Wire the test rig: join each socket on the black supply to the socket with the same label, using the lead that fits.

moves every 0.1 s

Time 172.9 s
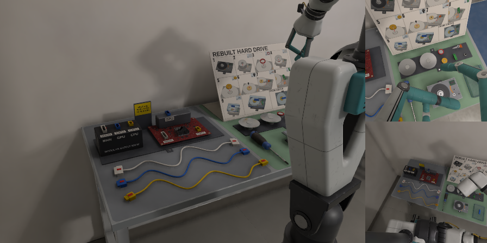C528 R600570507496587548592523467074t500553654i533519700m467519700e690496454

R465518490482498525500e519544509
R460514491482498527500e518546510
R457509492481499529500e515549511
R453504494481499531500e513552512
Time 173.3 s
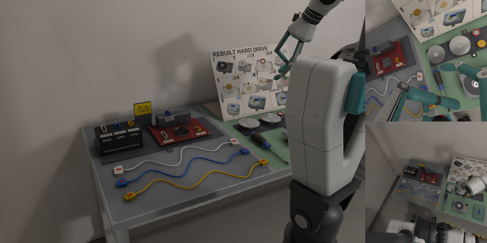C528 R584577502463589526580545460074t500553654i533519700m467519700e695510458

R449499496481500532500e509553515
R446495499480502533500
R444490499478504534500
R443486498474506535500
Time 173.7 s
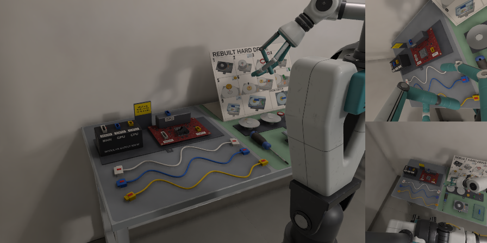C528 R564574501431572507557561445074t500553654i533519700m467519700e697529464

R443482496467508534500
R444479493460511532500
R448478491453512528500e486542520
R454479490448512523500e486533517
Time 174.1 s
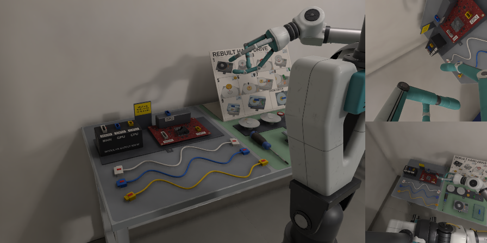C528 R544565497409540489528541413074t500553654i533519700m467519700e693545471

R460481490444511518500e485528515
R464487493441510514500e486524513
R467494496438509510500e484524513
R469500499436508506500e484524512
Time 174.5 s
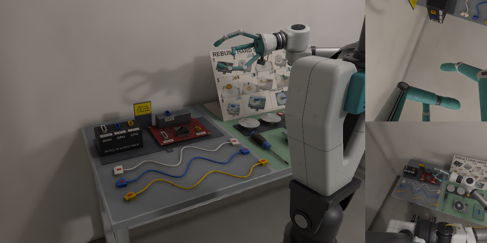C528 R532560495403514481515477404074t500553654i533519700m467519700e687555477

R469509502435507503500e483522512
R469519503434506499500e482521512
R468531502433506496500e481520512
R468543499433505492500e480520512
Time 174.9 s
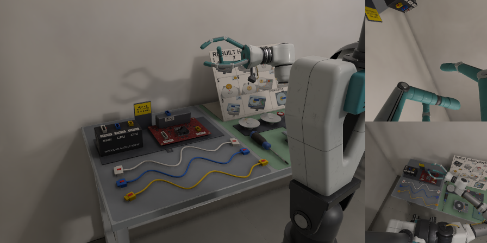C528 R521566497401500483509415448074t500553654i533519700m467519700e680562482

R468553495434505488500e478519512
R469561491437505485500e479517511
R472566488442505482500e479513511
R476568489450506479500e479510511
